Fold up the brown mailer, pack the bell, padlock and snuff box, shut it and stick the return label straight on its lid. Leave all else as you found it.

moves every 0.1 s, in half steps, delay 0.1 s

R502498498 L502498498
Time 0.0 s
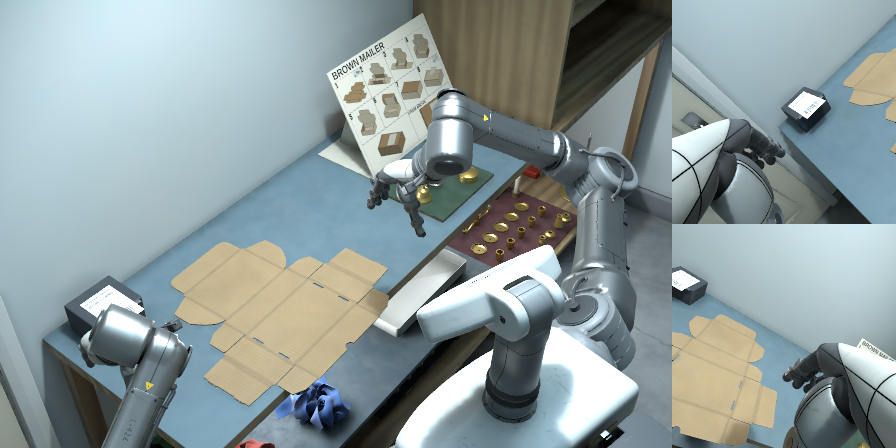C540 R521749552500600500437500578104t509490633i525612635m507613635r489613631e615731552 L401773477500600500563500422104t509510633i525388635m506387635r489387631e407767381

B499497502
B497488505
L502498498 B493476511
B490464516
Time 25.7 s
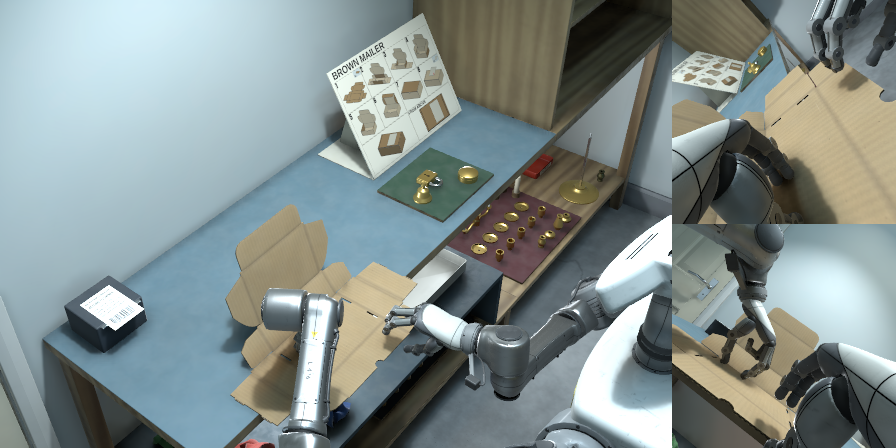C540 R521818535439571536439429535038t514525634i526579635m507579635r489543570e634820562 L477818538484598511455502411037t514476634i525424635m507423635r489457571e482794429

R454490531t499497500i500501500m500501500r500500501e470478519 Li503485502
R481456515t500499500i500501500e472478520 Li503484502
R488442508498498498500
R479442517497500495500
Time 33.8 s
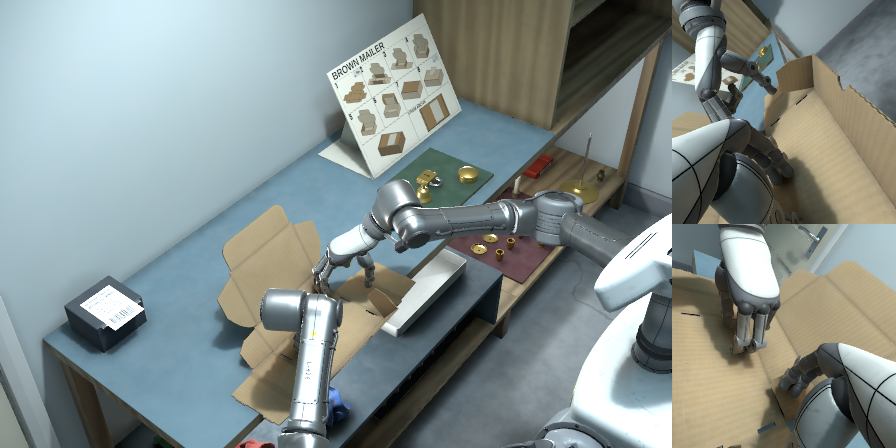C540 R495812568500600500400500491074t511506634i526596635m507596635r489543571e605779583 L476818538484598511455503411038t514476634i526422635m507423635r489457571e482794429

R508472501
R518446503
R520432501 Li503482501
R518436501
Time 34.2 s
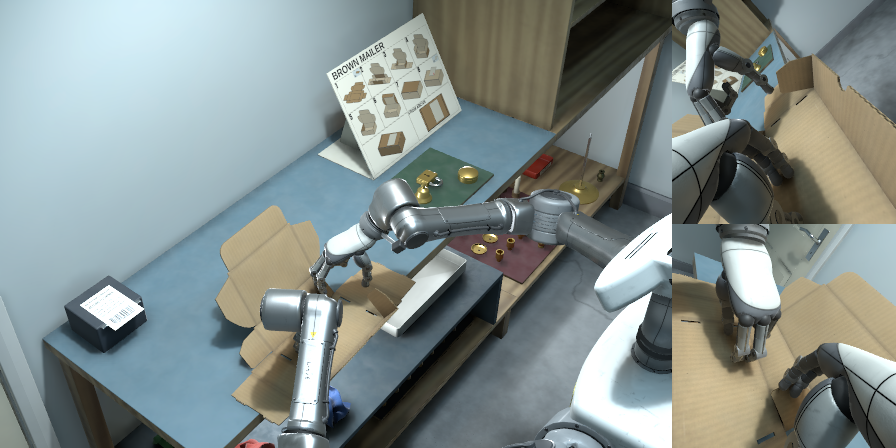C540 R497805567500600500400500492074t511506634i526596635m507596635r489543571e607774585 L476818538484598511455503411038t514476634i526422636m507423635r489457571e482794429

R512460502
hold
hold
R500502500
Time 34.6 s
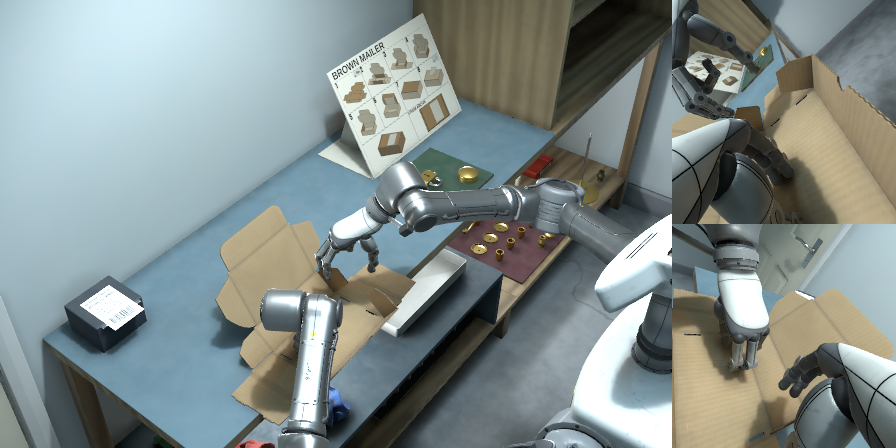C540 R499798567500600500400500491074t511506634i526596635m507597635r489543571e607772586 L476818538484598511455503411038t514476634i525422636m507423635r489457571e482794429

Li504483501
hold
hold
hold
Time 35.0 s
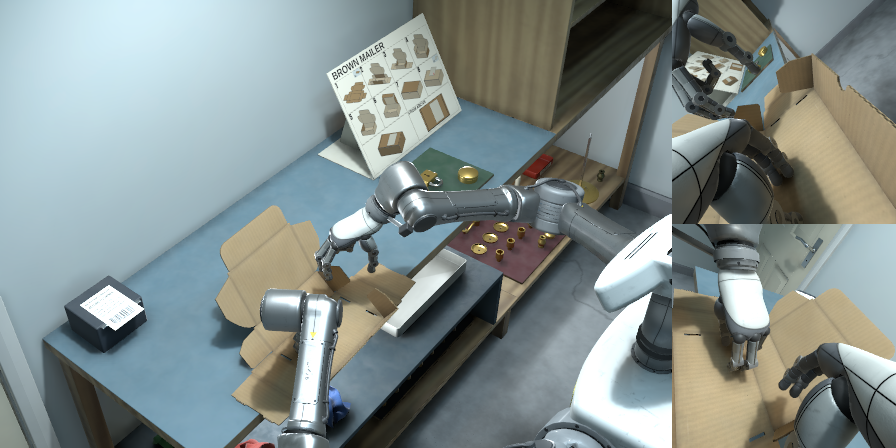C540 R499798567500600500400500491074t511506634i526596635m507597635r489543571e607772586 L476818538484598511455503411038t514476634i526422635m507423635r489457571e482794429

R517496497500512510500t500499499i500501500m500501500
R534492490501526518500t500498499i500502500m500502500
R545488488502532523500t500498500 Lt500500499
R545488488502532525500
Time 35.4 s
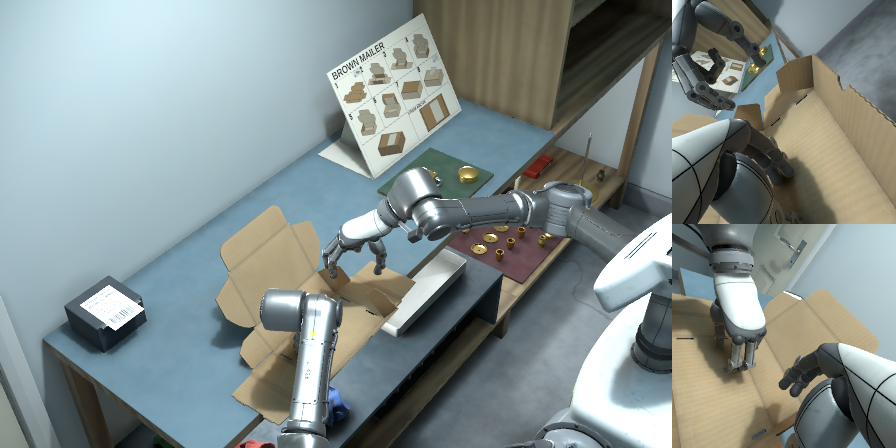C540 R504796565490599502401489506077t511504633i526597635m507598635r489543571e615777587 L476818538484598511455503411038t514476634i526422635m507423635r489457571e482794429

R542492491502532525500t500499500i500501500m500501500
R542498493502532523500t500499500i500501500
R543506499506528525500t500498500i500502500m500501500 Lt500500501i503484502
R545516508509526528500t500499500
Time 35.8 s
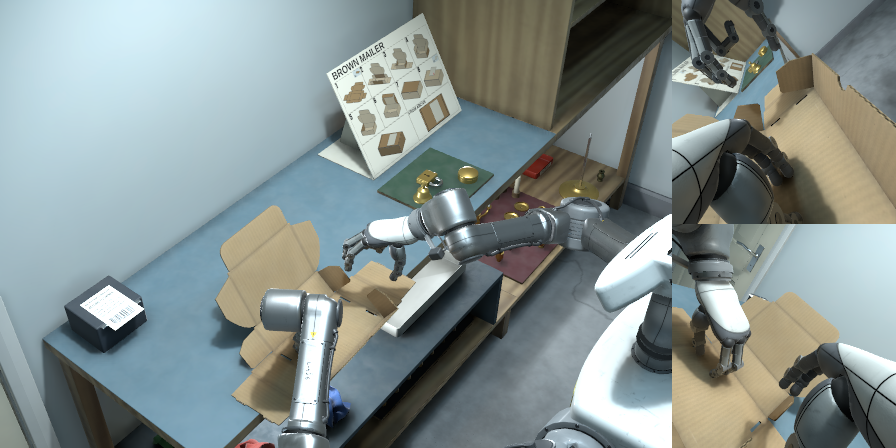C540 R512795564473596508408471527080t511503634i526599635m507599635r489543571e626787585 L476818538484598511455503411038t514476634i526422635m507423635r489457571e482794429

R546526518511522530500t500498500i500502500m500502500
R545534522513520531500t500499500
R543538522515520531500t500498500i500502500m500502500
R540538517515520531500
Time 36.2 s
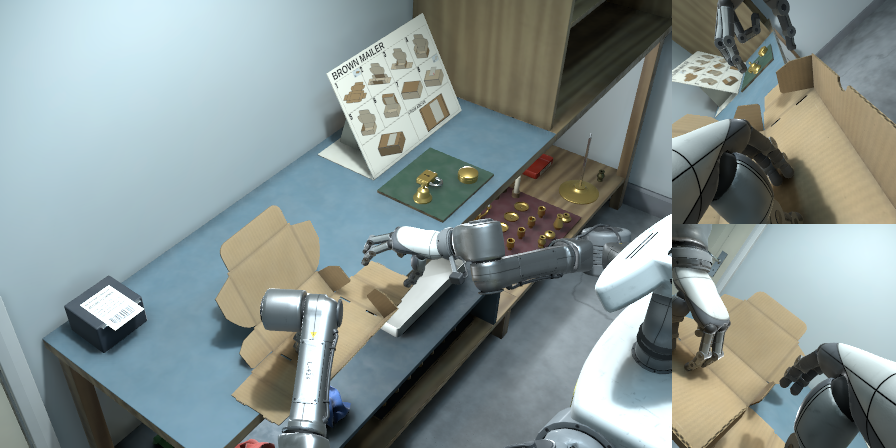C540 R521800569455586522422450536083t511501634i526601635m507601635r489543571e640803577 L476818538484598511455503411037t514476635i526423635m507423635r489457571e482794429

R533534508516518533500t500498500i500502500m500503500e556582433
R525528496518514534500m500501500
R517526487521512532500t500497500i500503500m500503500
R513526482521512532500t500499500i500501500m500501500
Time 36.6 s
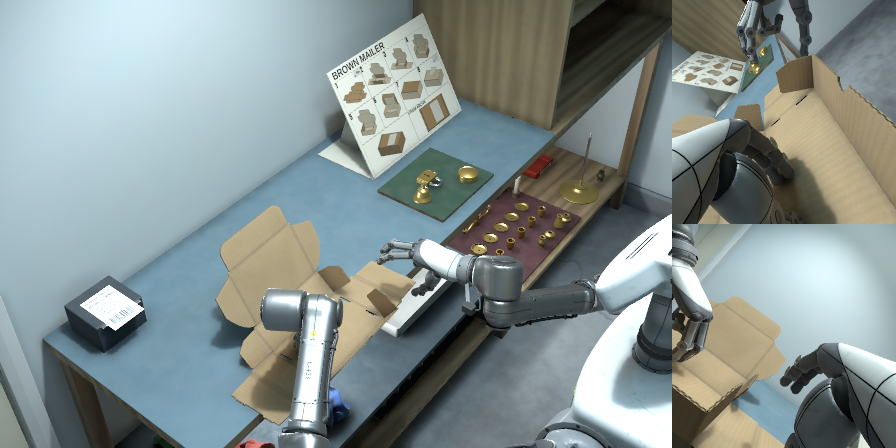C540 R526805569439570537440429536088t510499634i526603635m507603635r489543571e651820562 L476818538484598511455503411037t514476635i526423635m507423635r489457571e482794429

R511526482520510534500t500497500i500503500m500503500e527576401
R509526481522510534500e526566399
R505528485524508535500e519556404
R502530486525506533500e516542422
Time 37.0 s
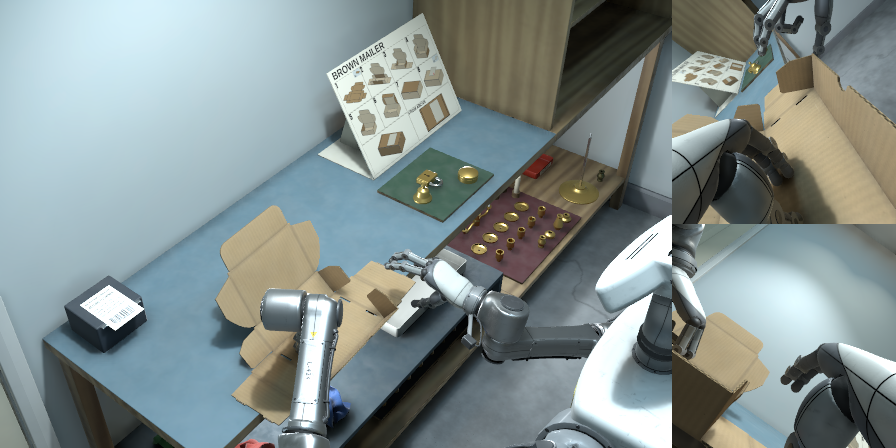C540 R528809566428547551462412528094t510496634i526606635m507606635r489543571e656834542 L476818538484598511455503411037t514476635i526422635m507423635r489457571e482794429

R500536488523504530500e512522457
R495534493521502530500
R472522511518500525500
R452506528513498517500
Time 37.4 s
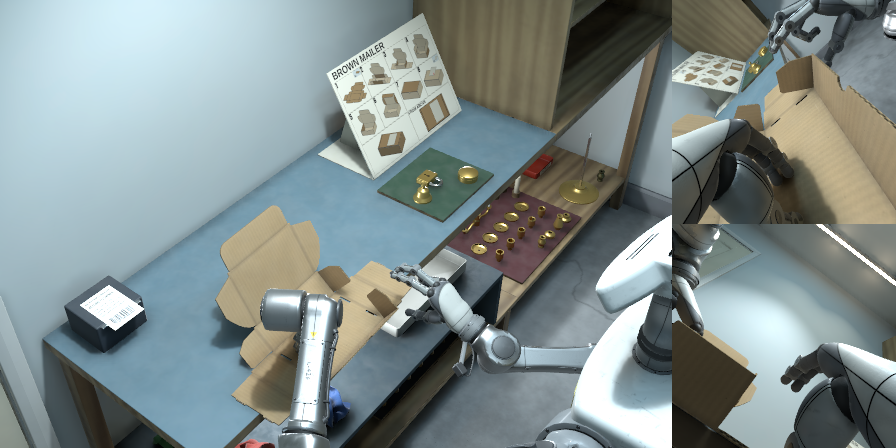C540 R526813565422523559482403514094t510496634i526606635m507606635r489543571e655836539 L476818538484598511455503411037t514476635i525422636m507423635r489457571e482794429

R461484524507498507500
R484464509503500505500
R497452495501500504500
R495448491499500506500
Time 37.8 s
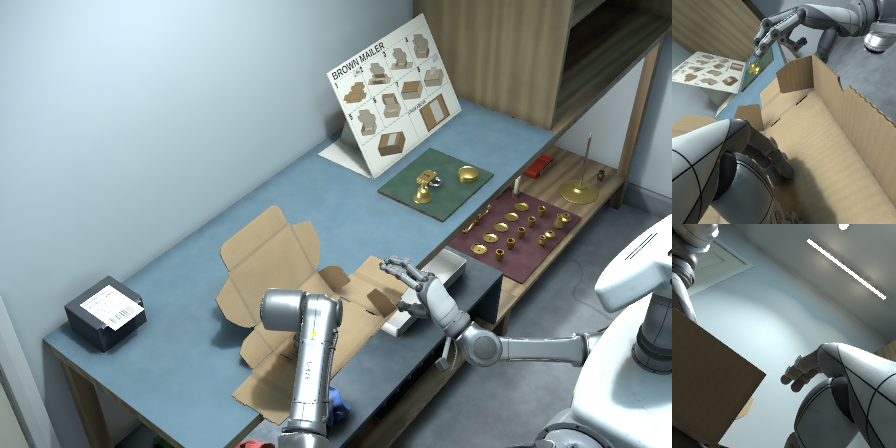C540 R520807568421517559487401510096t509493633i526606635m507606635r489543571e649834543 L476818538484598511455503411037t514476635i526423636m507423635r489457571e482794429

R490452486492498509500t500503501
R487458483488494510500t501504501
R485466479486484510500t501506501
R484476477488472508500t501507501
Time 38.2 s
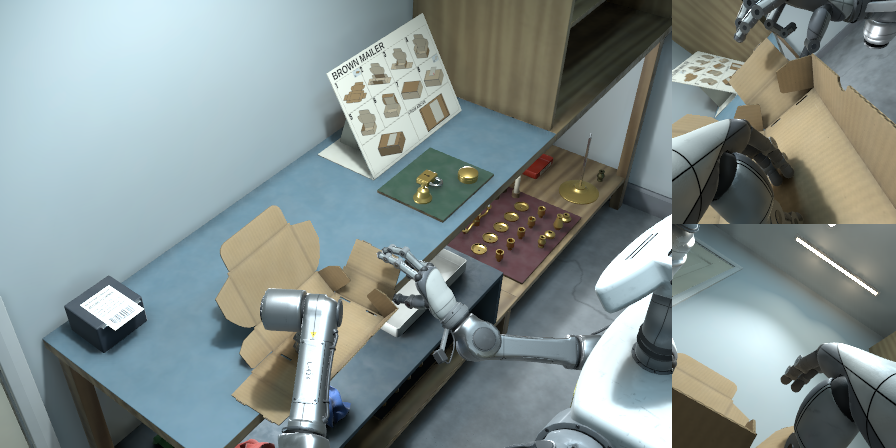C540 R518798564417516554492402517097t509493633i526606635m507606635r489543571e645835541 L476818538484598511455503411037t514476635i526422636m507423635r489457571e482794429

R482486477493464505500t501506501
R479494478498462502500
R481500478500462500500
R483502481500464500500
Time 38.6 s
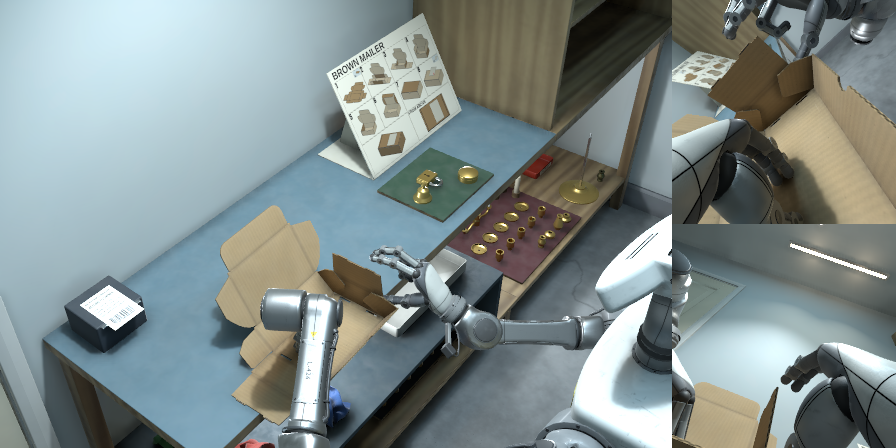C540 R514797558406515530490402517094t510496633i526606635m507606635r489543571e647827554 L476818538484598511455503411037t514476635i526423636m507423635r489457571e482794429

R488502488500476500500t500504501 Li503483501
R495502495
R507500507498512500500
R517498519498526502500t500502501 Li504482501
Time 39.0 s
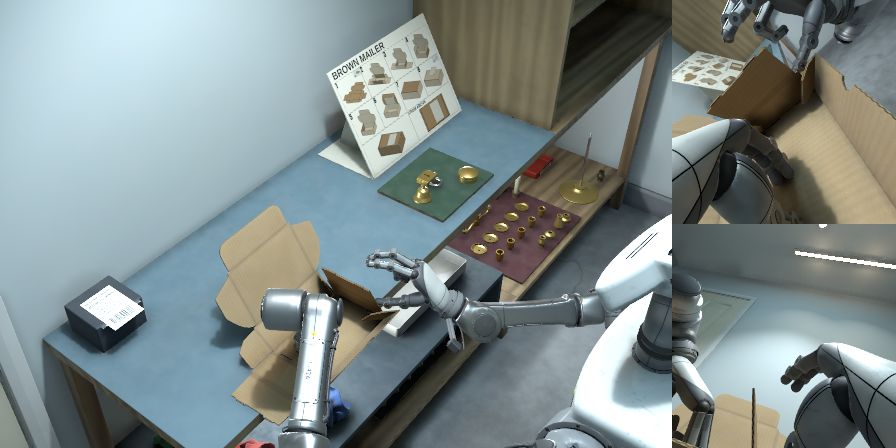C540 R513797557404515523488402516091t510499634i526606635m507606635r489543571e648823559 L476818538484598511455502411037t514476635i526423635m507423635r489457571e482794429

R530506526496534499500
R542512526497532495500t500499500 Lt500501499
R555516510498516487500t500498499
R560516494499502484500t500497499 Lt500502500i503484502
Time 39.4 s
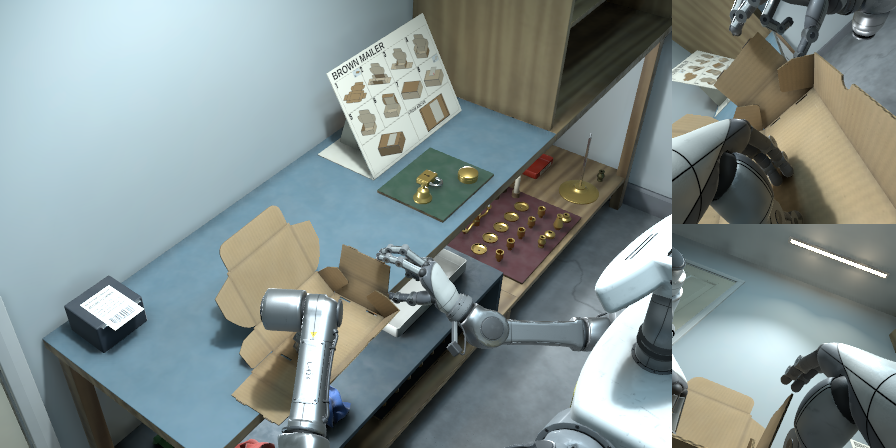C540 R521799561410520540487403519091t510499635i526606635m507606635r489543571e654831548 L476818538484598511455502411038t514476634i526421635m507423635r489457571e482794429

R540510491498496487500
R515504497
Rt500499500
Li504484502
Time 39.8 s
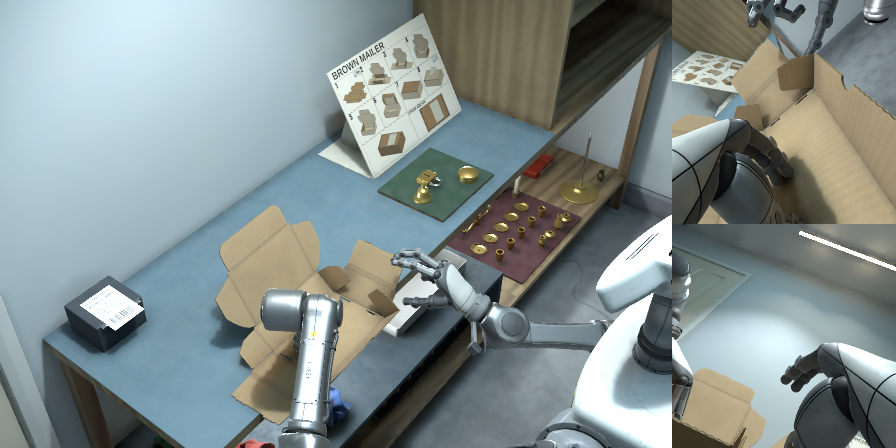C540 R526800560411525538481404520093t510496634i526606635m507606635r489543571e660830547 L476818538484598511455503411039t514477634i526422635m507423635r489457571e482794429

hold
Li503485502
R500496500497502491500t500502500i500497500m500498500
R498484500494504477500t500505501i500497501m500497501r500500499e486510487
R496476497491504468500t500500499i500499500m500498500r500501500e478490523
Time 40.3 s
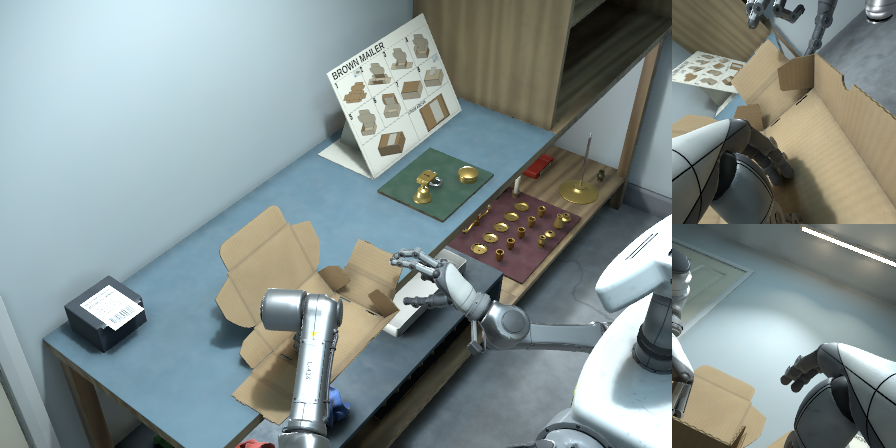C540 R526799560413532538475406522090t510498634i526604636m507604635r489543571e659831545 L476818538484598511455503411038t514477634i526423635m507423635r489457571e482794429

R493474495490502464500t500502500i500497500m500497500r500501500e471462564
R493480495488504461500t500502500m500495500r500500501e461446583
R493480495489504459500t501505500i500496500
R490482496489502459500i500496500m500495500
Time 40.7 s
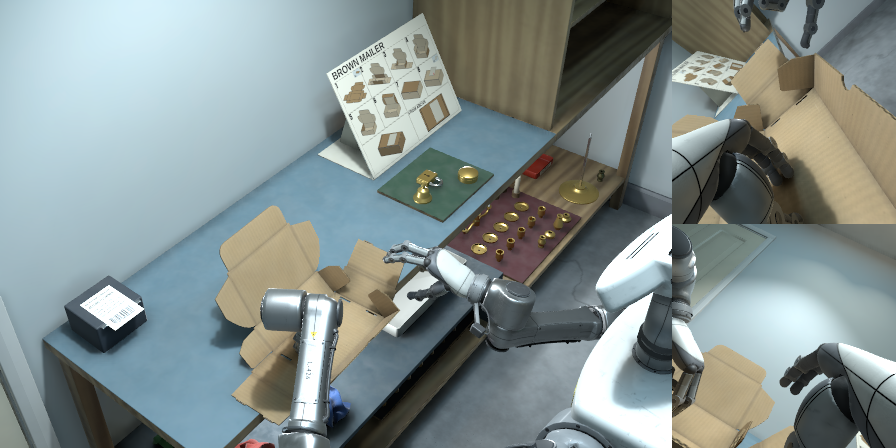C540 R525795559426556536452417529083t510501634i526601636m507599635r489544572e651822560 L476818538484598511455503411038t514477634i526422635m507423635r489457571e482794429

R486482498488500461500i500496500m500496500
R482486499490496462500t501504500i500496500m500495500
R476488500488492463500t501505500i500496500m500496500 Li504484502
R471490501486488463500t501505500i500496500m500495500 L507502497
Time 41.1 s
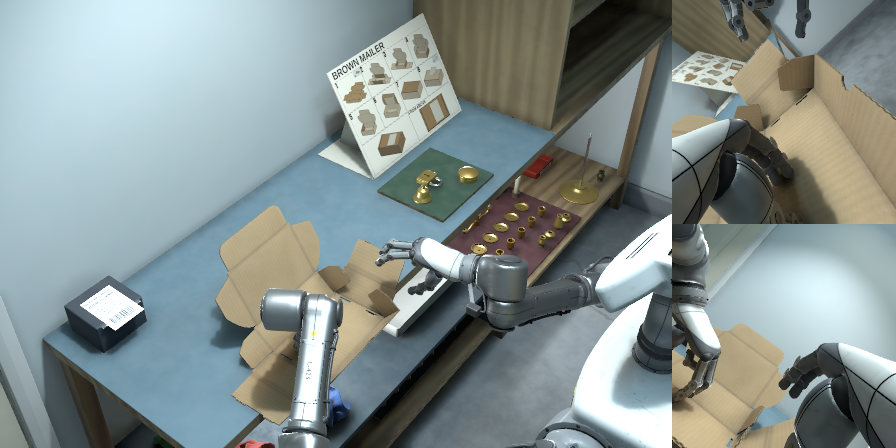C540 R522793559443577529431436533072t511506634i526595636m507594635r489543572e639809573 L476818538484598511455503411038t514477634i526422635m507423635r489457571e482794429

R467492502486486465500t501505500i500496500m500496500 L516460493493496503500
R467492502488486465500t501505500i500495500m500495500 L519428487496490501500
R469490501488488465500t501505500i500495500m500496500e446424539 L514418476500484500500i498508499
R470492499486488465500t501505500i500495500m500495500 L507440469505476497500t501492499i496492499m500503500r500500499
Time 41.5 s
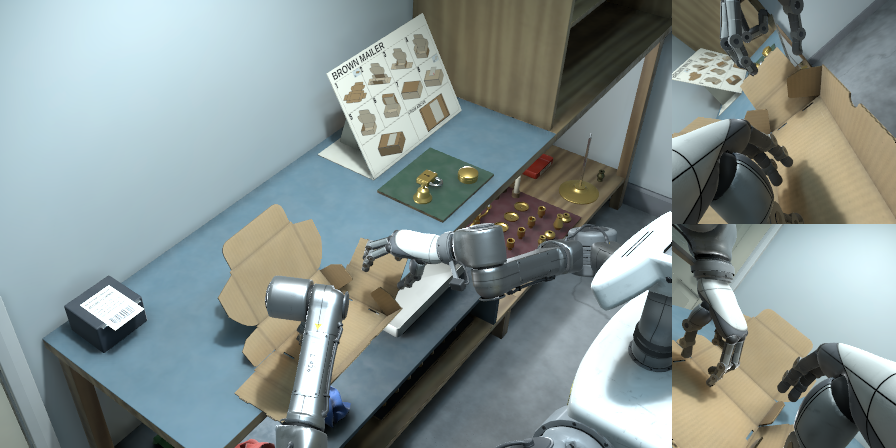C540 R516793559462591517414459531060t512512634i526590636m507588635r489543572e627794582 L479807536483598508461501408045t514477634i529409637m507423635r489457571e479790428

R466494498485486467500t501504500i500495500m500496500 L499466469507470493500t500501500i497489498m500499500r500500499
R466498498487484469500t501504500i500495500m500496500 L497484473508466491500i498491498r501500500
R470500499492480474500t501504500i500496500m500497500 L495490473508464491500i500503499r500500501
R474500496499474482500t500500501i500499500m500499500 L495492471508464491500i500509500m500498500
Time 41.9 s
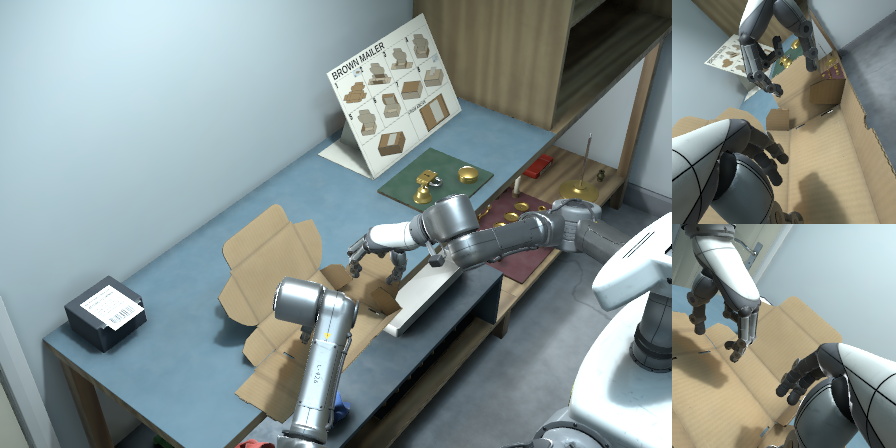C540 R509794559483598506404482523050t513517634i526584636m507583635r489543572e617782585 L478802530487599510484508402049t514477634i525402635m507422635r490457571e480793422

R477502494506468491500t500507499i500496499m500496499r500500498 L493492468508464491500i500510500m500499500
R479504494507464495500t500501500i500498500m500498500r500500499 L493494468506464491500i500511500m500499500
R481506495509462497500t500501500i500499500m500499500 L493494468506464491500i500510500e517532485
R481506495509462497500t500504500i500498500m500498500 L495494469508464491500t500496499i500501500m500502499r500500499e519532487
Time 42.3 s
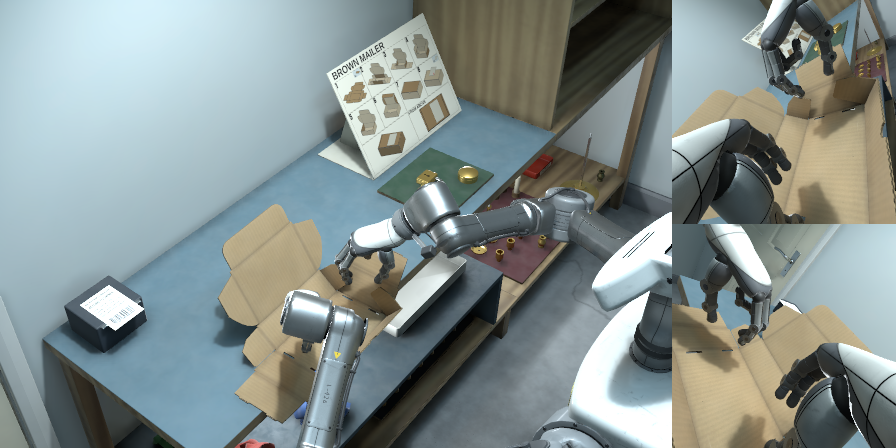C540 R505794558487599507401487497045t514520634i526581635m507581635r489543571e614777586 L477801524491599512511513401043t514478634i526415635m507421635r489457572e482799417

R481508495509462497500t500501500i500499500m500499500 L497494469508464491500t501491499i500501500m500504499r500500497
R479506494509462497500t500501500 L499494469507464493500t500502500i500503500m500499500r500500499
R479506492509462495500t500499500i500499500 L504496466507464495500r500500501
R481504493509464495500t500501500i500499500m500499500 L509498463506462499500
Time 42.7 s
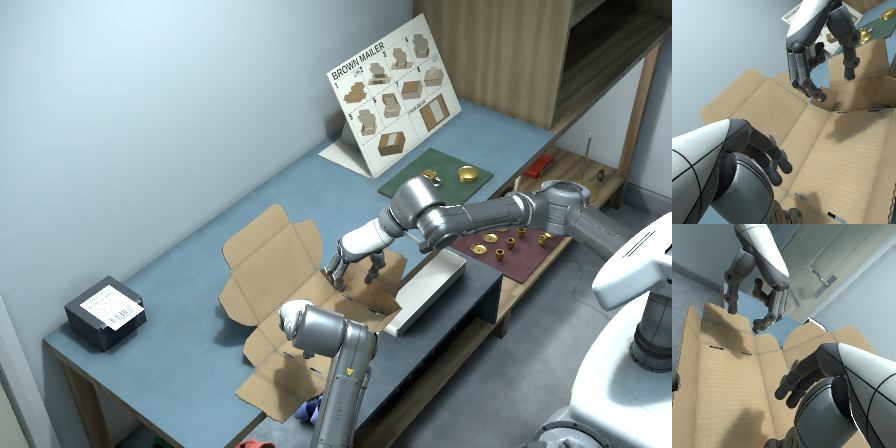C540 R500796557488599510405491469042t514521634i526580635m507580635r489543571e610772587 L476800517492598516537518409040t514476634i526419636m507421635r489457570e486805414

R481506493509464495500t500506499i500497499m500497499r500500499 L515500460504462501500
R481506495509464497500t500502500i500498500m500498500r500500501 L519504459504464503500
R483508495509462497500t500504500i500498500m500498500r500500501 L521506459503464505500
R483520495507466497500t500499501i500501501m500500501 L521512461503462505500
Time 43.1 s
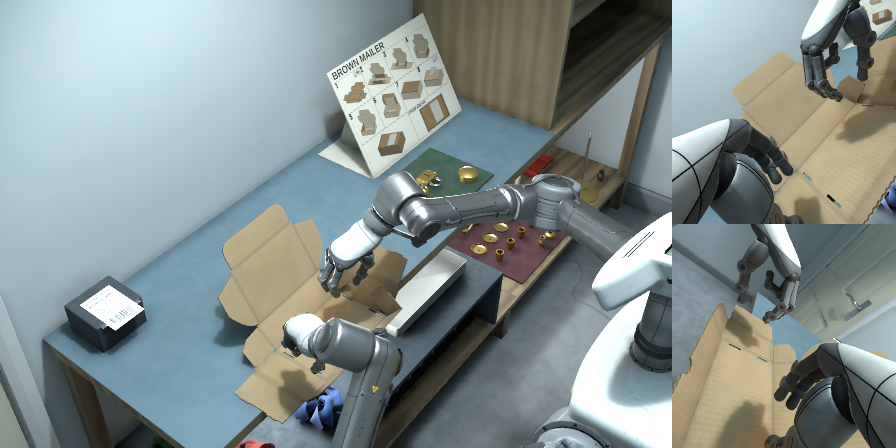C540 R496798556488598513417497445036t514525634i526578635m507578635r489543571e605769586 L479800509487598518560522423043t514479634i526419636m507420635r489456571e490811412

R482538497507474497500t500501500i499500500m500499500 L520522465503464505500
R486566502505484497500t500498500i500500501m500501500 L515548474501468504500
R489590504t500499500i500499500 L504580487503474505500
R493592505 L501580496501484504500e536536470
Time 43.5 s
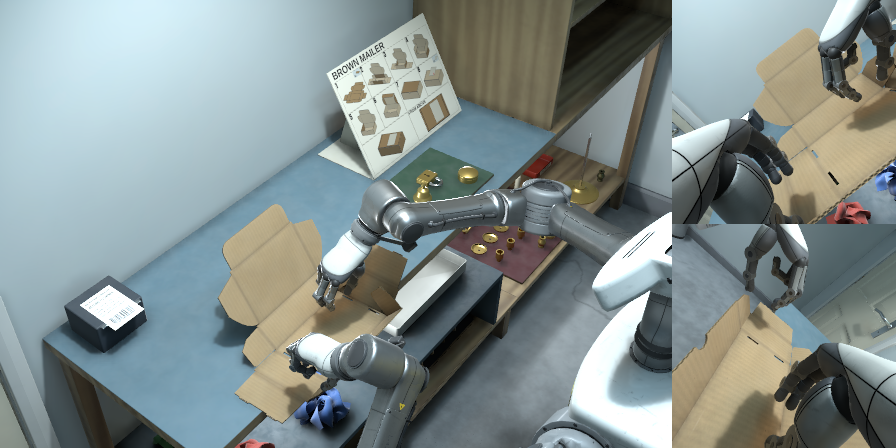C540 R492811556488598514425501434037t514524634i525578636m507578635r489543572e601773583 L481810503480596517576526440043t514479634i526419636m507420635r489456571e498820409

R498572502500500502500 L500546498499494504500
R502542498m500499500
R506528501
R504526503i501503501
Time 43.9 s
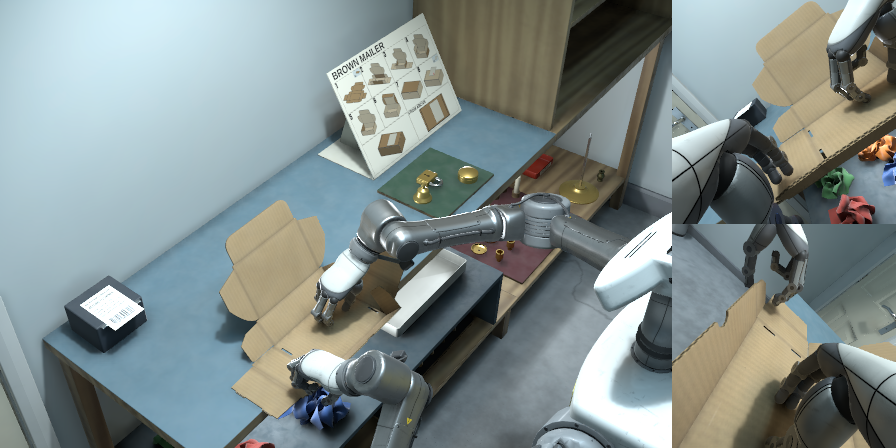C540 R491818556486598513425498434036t514524634i524575634m507578635r489543572e601778582 L481815503478596516577528442043t514479634i526419636m507420635r489456571e500821407

Ri502504501
Ri502504502
hold
Ri502505502
L500498502
Ri503506502
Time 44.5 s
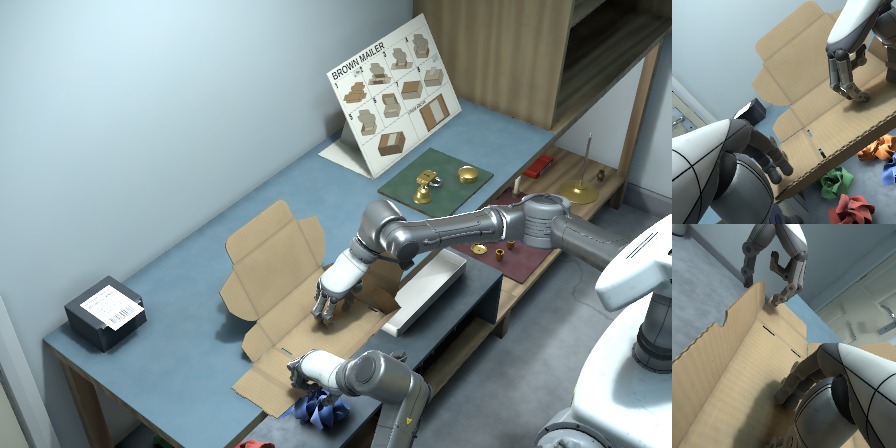C540 R491818556486598513425498434036t514524634i525575634m507577635r489543572e601778582 L481816503478596516577527442043t514479634i526419636m507420635r489456571e500821407

Ri503507502 L500500502
hold
Ri503508502
L495498503
Ri503509502 L480494521500506500500
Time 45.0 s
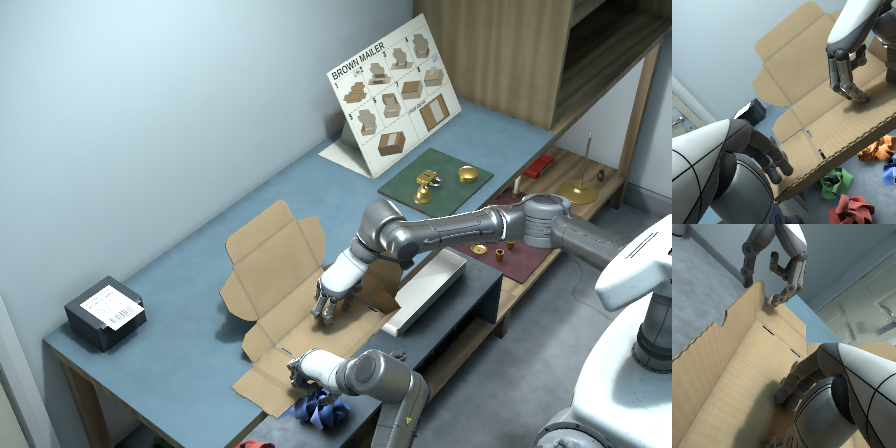C540 R491818556486598513425498434036t514524634i525575635m507577635r489543572e601778582 L481816503478596516577527442043t514479634i526419636m507420635r489456571e500821407

Ri503509503 L464488540500510500500
L460480554499514496500
Ri503510503 L463476559495516493500
L477476563490518488500
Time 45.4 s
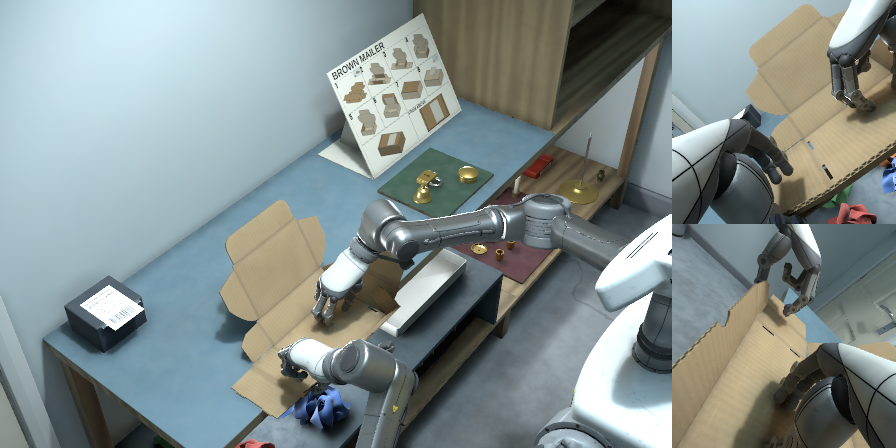C540 R491818556485598513425497434036t514524634i526575635m507577635r489543572e601778582 L474813512481597517573525436044t514480634i526419636m507420635r489456571e495816414

Ri502512502 L493478566488516486500
L511486567486512485500t500498500e481460574
L526494561486506487500e491468574
Ri503513502 L539506554488500490500t500497500
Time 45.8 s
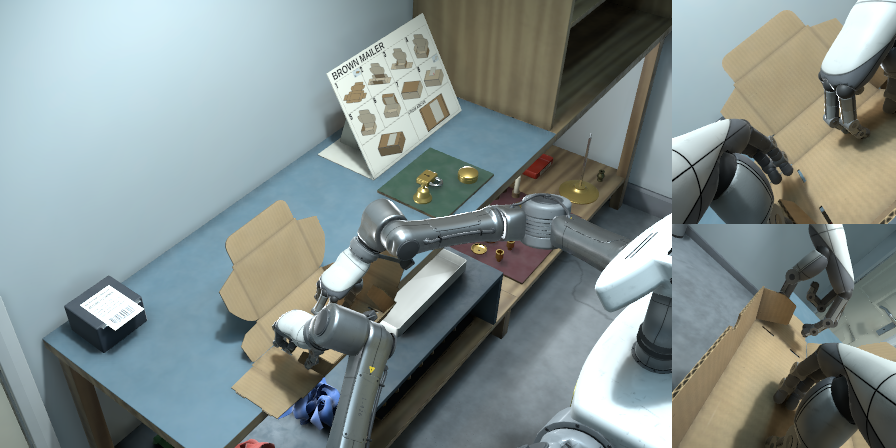C540 R491818556485598512425497434036t514524634i525575636m507577635r489543572e602778582 L474810525492599508568511427044t514480634i526419636m507420635r489456571e491807429

L548516541492496490500
Ri503514501 L555528522495492495500
L554532505498490498500
L535524498
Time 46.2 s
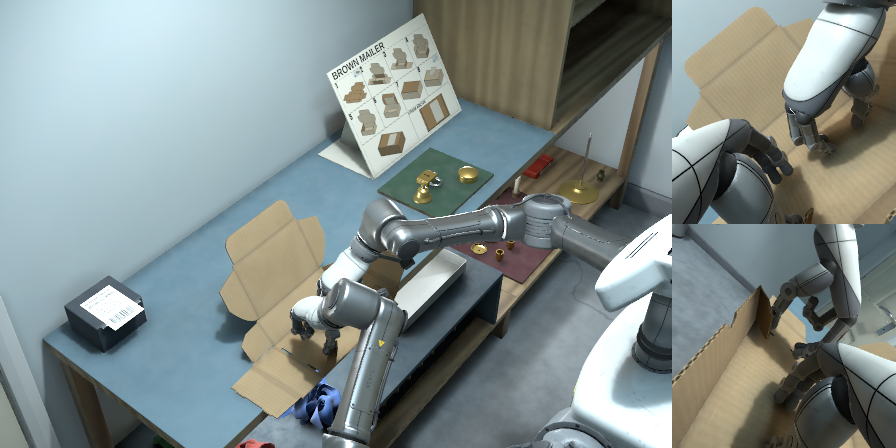C540 R492818557485598512425497434036t514524634i526576635m507577635r489543572e602778582 L485814532497600502570504429041t514477634i526419636m507420635r489456571e496810437

Ri503513502 L511504498
Ri503513502 L494472499t499504501
Rt500499500 L484442499500504500500t499506501i500499500m500499501
Ri503514502 L485424495498506498500t499507500i500498500m500497500
